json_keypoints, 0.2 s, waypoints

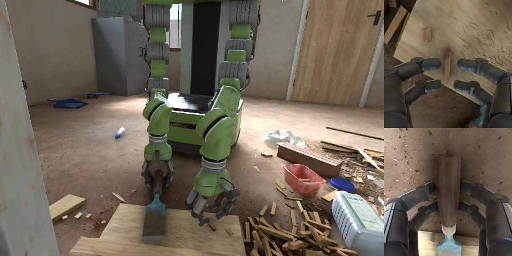R 473 -5 33, 0 0 -100, -41 91 0, 31, tips 18 -23 147, 18 24 148, -18 23 148, -18 -23 148. L 602 212 47, 0 0 -100, 73 -69 0, 20, tips 18 19 130, 18 -16 129, -18 -16 129, -18 17 129. Camera 1042 287 439, -91 -28 -31, -30 95 4
{"right": {"points": [473.0, -4.8, 152.9, 483.6, -28.6, 33.0, 462.7, 18.2, 32.8], "thumb": [18.4, -23.5, 147.3], "index": [18.4, 23.8, 147.6], "middle": [-18.4, 22.8, 147.6], "ring": [-18.4, -22.6, 147.6]}, "left": {"points": [601.3, 211.5, 166.8, 616.2, 198.0, 46.8, 587.2, 225.4, 46.8], "thumb": [18.4, 19.4, 129.6], "index": [18.4, -16.5, 129.2], "middle": [-18.4, -16.5, 129.2], "ring": [-18.4, 16.5, 129.3]}}

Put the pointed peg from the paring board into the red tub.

{"right": {"points": [473.0, -4.8, 152.7, 480.2, -21.2, 32.8, 466.1, 10.7, 32.6], "thumb": [18.4, -15.5, 144.3], "index": [18.4, 10.8, 143.6], "middle": [-18.4, 10.8, 143.6], "ring": [-18.4, -11.6, 143.6]}, "left": {"points": [601.2, 211.5, 166.6, 616.3, 197.8, 46.6, 586.8, 225.6, 46.6], "thumb": [18.4, 19.0, 131.0], "index": [18.4, -18.5, 130.2], "middle": [-18.4, -18.5, 130.2], "ring": [-18.4, 18.5, 130.3]}}
